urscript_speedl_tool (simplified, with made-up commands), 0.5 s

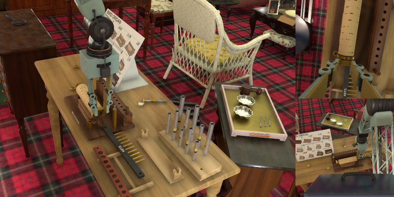R -134 742 993, 0 100 0, 87 0 49, 33. Camera 1648, 4 57 82, 100 -7 0

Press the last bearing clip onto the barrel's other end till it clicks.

speedl(in_tool([-0.001, 0.000, 0.014, 0.00, 0.00, 0.00]), a=5)
rq_move(225)
